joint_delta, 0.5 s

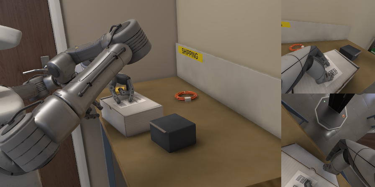R joints 117 18 -82 101 -86 80 112, 439 136 71, 83 -4 -55, -55 8 -83, 5, tips 16 35 134, 17 66 136, 7 47 80, -11 43 71. L joints 52 61 -32 106 -80 60 -146, 545 102 99, -29 -59 -75, -89 45 -1, 16, tips 15 -28 134, 16 -74 135, 6 -47 80, -11 -44 71. Torso joints 549. Base. Camera -45 -881 506, 53 78 -32, 81 -59 -9

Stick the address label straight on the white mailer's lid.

R473495486502473455481499t500500500i500500500m500500500r500500500 L495497497499496497496499t500500500i500502500m500500500r500500500 T501 B500500500
